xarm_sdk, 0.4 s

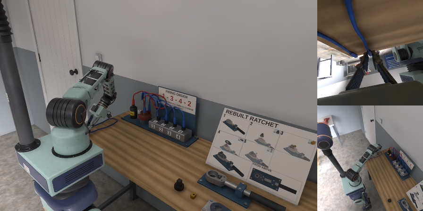R 306 373 35, -76 -3 -64, 4 -100 1, 14. Base. Camera -338 -742 737, 70 59 -40, 65 -76 1
arm.set_servo_cartesian([306.1, 372.9, 34.7, 179.5, 50.0, 1.9])
arm.set_gripper_position(88)
base.move(0.0, 0.0, 0.0)

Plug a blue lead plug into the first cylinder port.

arm.set_servo_cartesian([328.4, 360.9, 89.0, 179.8, 44.4, 2.4])
arm.set_gripper_position(3)
base.move(0.1, 0.0, 0.0)
